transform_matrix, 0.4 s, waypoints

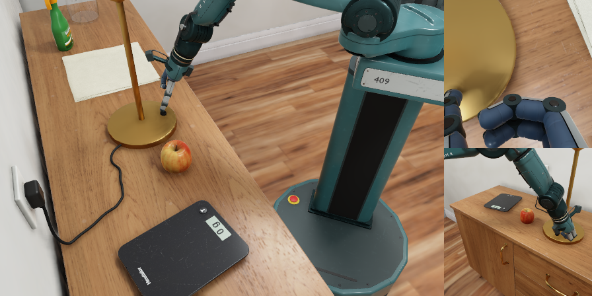R 154 -601 844, 10 -45 -88, -90 -42 11, 32, tips 0 -65 122, 10 -18 82, -10 -18 82. Camera 937 -134 1492, -67 -25 -70, -34 94 0
matrix: 0.425 -0.899 0.104 0.154 -0.784 -0.423 -0.455 -0.601 0.453 0.111 -0.885 0.844; gripper: 0.032; thumb: 0.000 -0.065 0.122; index: 0.010 -0.018 0.082; middle: -0.010 -0.018 0.082

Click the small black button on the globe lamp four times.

matrix: 0.432 -0.897 0.095 0.155 -0.782 -0.425 -0.456 -0.600 0.449 0.123 -0.885 0.855; gripper: 0.031; thumb: 0.000 -0.063 0.122; index: 0.010 -0.018 0.081; middle: -0.010 -0.018 0.081
